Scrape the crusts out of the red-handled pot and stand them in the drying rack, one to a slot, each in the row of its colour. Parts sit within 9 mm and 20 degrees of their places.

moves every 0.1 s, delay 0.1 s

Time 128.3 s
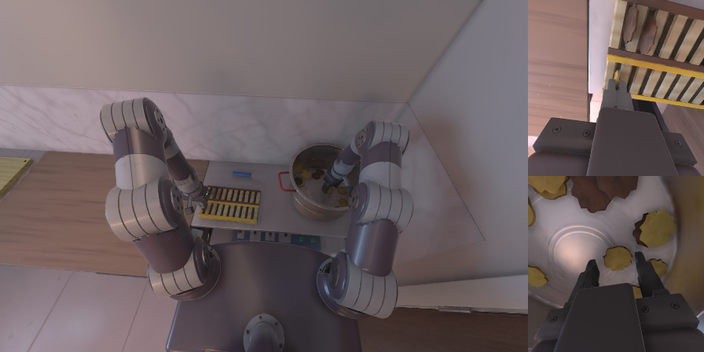C558 R580703357500600500591500542057e569585324 L433691331500600500599500488003e437566317

R500503499 L500505498
hold
hold
R500499499500500500485 L500500499500500500510
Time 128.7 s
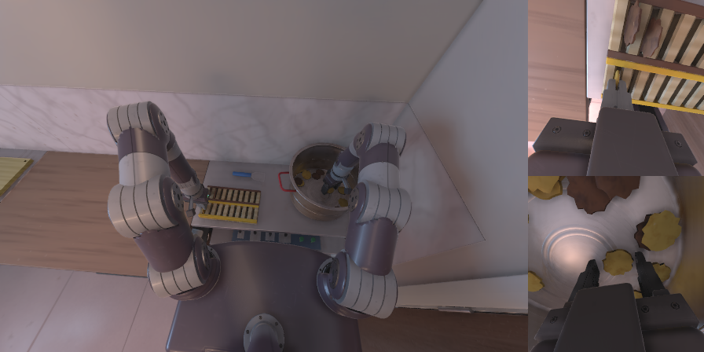C558 R580704358500600500591500542057e569586324 L433693331500600500599500488003e437567317

hold
hold
hold
hold
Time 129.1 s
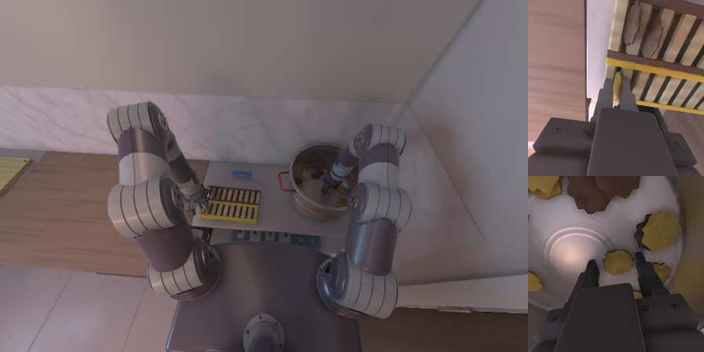C558 R581704357500600500591500542047e569586324 L433693331500600500599500488013e437567317

hold
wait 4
R501499500
hold
hold
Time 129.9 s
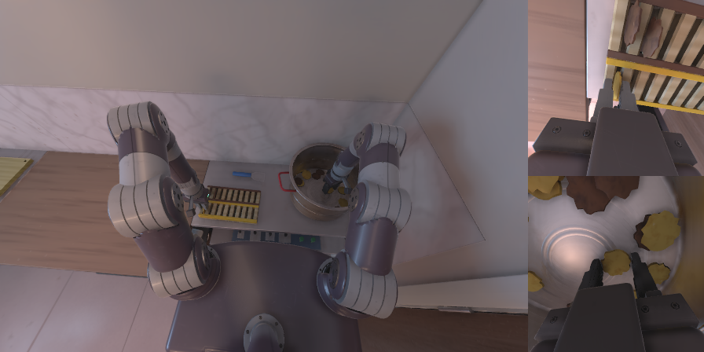C558 R581704358500600500591500542045e569586324 L433693331500600500599500488013e437567317

hold
R498493499501498501500 L501489500
R496485498502496503500 L502478500500500499500
R492479497503492506500 L508465500500501495500
R488476497504489508500 L518456501500502490519
